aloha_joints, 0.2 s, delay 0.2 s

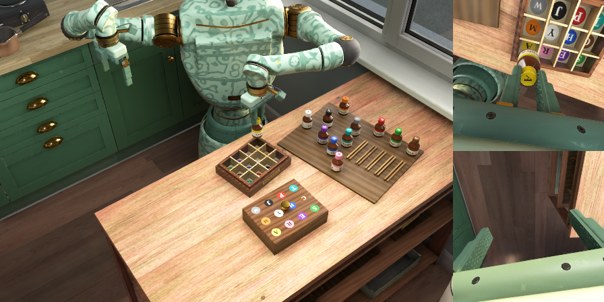R joints 164 78 -114 115 -132 160 -161, 362 -393 329, -1 1 -100, 74 67 0, 110. L joints 114 23 -92 109 135 -108 -19, 447 52 164, -1 1 -100, 65 -76 -1, 21. Torso joints 222. Base. Camera 1656 -99 1237, -71 2 -71, 7 100 -4
[1.991, 0.399, -1.610, 1.898, 2.354, -1.886, -0.340, 0.19, 2.871, 1.354, -1.986, 2.008, -2.300, 2.788, -2.801, 1.00, 0.222, 0.000, 0.000, 0.000]

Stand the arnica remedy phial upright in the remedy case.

[1.893, 0.401, -1.637, 1.915, 2.224, -1.838, -0.348, 0.11, 2.872, 1.355, -1.987, 2.009, -2.300, 2.789, -2.802, 1.00, 0.222, 0.000, 0.000, 0.000]
